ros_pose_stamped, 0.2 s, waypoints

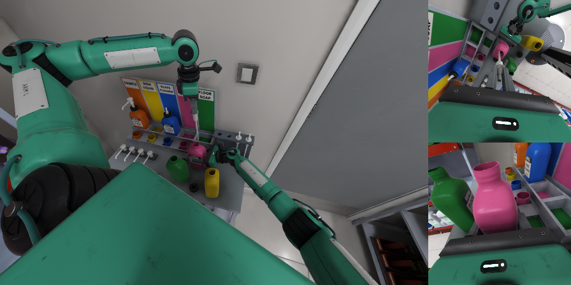R 455 374 88, -27 91 -30, 96 28 -1, 62. L 470 365 386, 2 -1 -100, -79 -61 -1, 13. Base. Camera 119 47 738, 54 35 -76, 55 -84 0
right_pose: {position: {x: 0.4550, y: 0.3745, z: 0.0882}, orientation: {x: -0.485, y: -0.645, z: -0.351, w: 0.474}}
right_gripper: {position: 0.0619}
left_pose: {position: {x: 0.4697, y: 0.3647, z: 0.3858}, orientation: {x: 0.897, y: -0.443, z: 0.010, w: 0.000}}
left_gripper: {position: 0.0127}
base: {forward: 0.0000, left: 0.0000, turn_left: 0.000}

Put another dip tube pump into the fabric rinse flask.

right_pose: {position: {x: 0.4555, y: 0.3741, z: 0.0882}, orientation: {x: -0.485, y: -0.645, z: -0.352, w: 0.475}}
right_gripper: {position: 0.0575}
left_pose: {position: {x: 0.4574, y: 0.3738, z: 0.3837}, orientation: {x: 0.897, y: -0.442, z: 0.008, w: 0.002}}
left_gripper: {position: 0.0087}
